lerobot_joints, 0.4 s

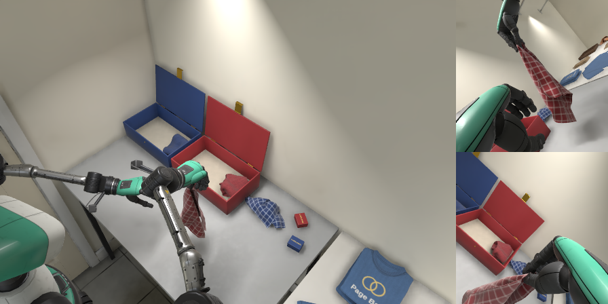R joints 123 40 -91 107 69 -74 63, 555 -63 350, 20 2 -98, 97 14 20, 0, tips 15 41 125, 22 49 125, 4 48 126, -13 47 122, -27 49 109. L joints 83 74 -94 123 43 3 32, 492 90 175, 41 -53 -74, -45 59 -67, 39, tips 15 -20 124, 21 -73 126, 4 -73 126, -12 -75 122, -28 -76 109. Torso joints 226. Base. Camera 135 -602 1205, 50 47 -73, 67 -74 -1
{"right_j1.pos": 122.8, "right_j2.pos": 40.1, "right_j3.pos": -91.2, "right_j4.pos": 107.1, "right_j5.pos": 69.5, "right_j6.pos": -74.4, "right_j7.pos": 63.0, "right_grip.pos": 0, "right_thumb_x.pos": 14.6, "right_thumb_y.pos": 40.5, "right_thumb_z.pos": 125.1, "right_index_x.pos": 22.3, "right_index_y.pos": 49.3, "right_index_z.pos": 125.3, "right_middle_x.pos": 4.1, "right_middle_y.pos": 47.7, "right_middle_z.pos": 126.3, "right_ring_x.pos": -12.7, "right_ring_y.pos": 47.1, "right_ring_z.pos": 121.6, "right_little_x.pos": -27.1, "right_little_y.pos": 49.2, "right_little_z.pos": 109.3, "left_j1.pos": 83.0, "left_j2.pos": 74.1, "left_j3.pos": -94.0, "left_j4.pos": 123.4, "left_j5.pos": 43.2, "left_j6.pos": 2.8, "left_j7.pos": 32.0, "left_grip.pos": 40, "left_thumb_x.pos": 14.9, "left_thumb_y.pos": -19.9, "left_thumb_z.pos": 124.4, "left_index_x.pos": 20.9, "left_index_y.pos": -73.4, "left_index_z.pos": 125.6, "left_middle_x.pos": 3.9, "left_middle_y.pos": -73.5, "left_middle_z.pos": 125.6, "left_ring_x.pos": -12.1, "left_ring_y.pos": -74.8, "left_ring_z.pos": 121.7, "left_little_x.pos": -27.5, "left_little_y.pos": -76.1, "left_little_z.pos": 109.4, "t1.pos": 226.0, "forward.pos": 0.0, "left.pos": 0.0, "turn_left.pos": 0.0}

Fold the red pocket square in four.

{"right_j1.pos": 122.3, "right_j2.pos": 40.9, "right_j3.pos": -90.7, "right_j4.pos": 106.6, "right_j5.pos": 70.3, "right_j6.pos": -72.8, "right_j7.pos": 60.0, "right_grip.pos": 0, "right_thumb_x.pos": 17.7, "right_thumb_y.pos": 63.6, "right_thumb_z.pos": 115.8, "right_index_x.pos": 19.7, "right_index_y.pos": 36.9, "right_index_z.pos": 120.9, "right_middle_x.pos": 4.8, "right_middle_y.pos": 40.6, "right_middle_z.pos": 122.6, "right_ring_x.pos": -12.7, "right_ring_y.pos": 47.9, "right_ring_z.pos": 121.6, "right_little_x.pos": -27.5, "right_little_y.pos": 49.5, "right_little_z.pos": 109.3, "left_j1.pos": 83.6, "left_j2.pos": 73.4, "left_j3.pos": -94.2, "left_j4.pos": 123.0, "left_j5.pos": 45.3, "left_j6.pos": 2.2, "left_j7.pos": 34.2, "left_grip.pos": 37, "left_thumb_x.pos": 14.9, "left_thumb_y.pos": -22.0, "left_thumb_z.pos": 123.9, "left_index_x.pos": 20.9, "left_index_y.pos": -72.0, "left_index_z.pos": 125.1, "left_middle_x.pos": 3.8, "left_middle_y.pos": -72.5, "left_middle_z.pos": 125.2, "left_ring_x.pos": -12.1, "left_ring_y.pos": -73.6, "left_ring_z.pos": 122.1, "left_little_x.pos": -27.5, "left_little_y.pos": -75.1, "left_little_z.pos": 109.4, "t1.pos": 226.0, "forward.pos": 0.1, "left.pos": -0.1, "turn_left.pos": 0.0}
